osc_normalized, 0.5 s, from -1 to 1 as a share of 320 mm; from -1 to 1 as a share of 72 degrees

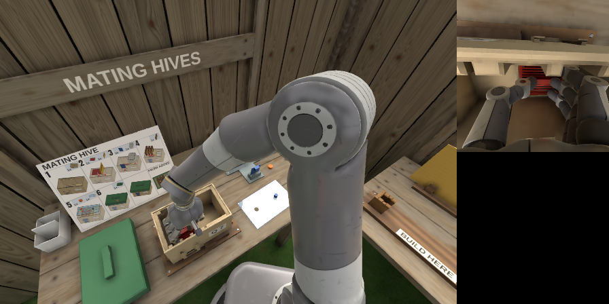R 272 359 854, -5 6 -100, -64 77 8, 25, tips 0 -4 173, 30 45 178, 0 45 178, -30 45 178. Base. Head 9 47. Camera 19 169 1566, 67 11 -73, 16 -99 0

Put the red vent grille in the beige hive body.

[0.000, 0.001, -0.007, 0.000, 0.000, 0.000, 0.53, 0.000, -0.033, 0.006, 0.000, 0.000, 0.000, 0.000, 0.036, 0.003, 0.000, 0.000, 0.000, 0.000, 0.000, 0.000, 0.000, 0.000]
